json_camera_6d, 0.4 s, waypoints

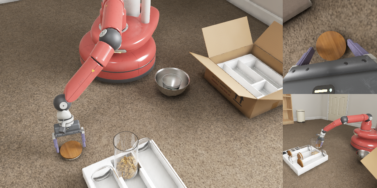R -326 245 1352, 8 93 36, -96 17 -24, 110. Camera 1138, 3 -74 -67
{"arm": {"position": [-0.326, 0.245, 1.352], "rotation": [0.282, 0.331, -0.901, -0.956, 0.172, -0.236], "gripper": 0.110}}

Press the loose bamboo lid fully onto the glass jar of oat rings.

{"arm": {"position": [-0.326, 0.255, 1.361], "rotation": [0.296, 0.329, -0.897, -0.952, 0.180, -0.248], "gripper": 0.110}}
